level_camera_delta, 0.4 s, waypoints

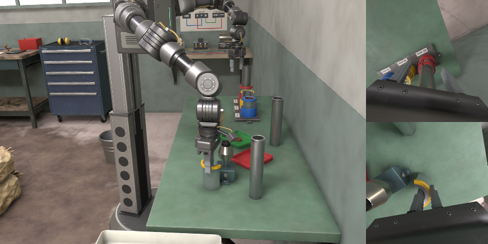R 68 558 1003, 0 100 0, -38 0 -93, 17. L 305 436 1980, 0 100 0, 73 0 69, 75. Base. Camera 646, -1 36 93, 100 4 0

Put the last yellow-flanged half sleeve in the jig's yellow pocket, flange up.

R494467505500500500493 L500500500 B500500500
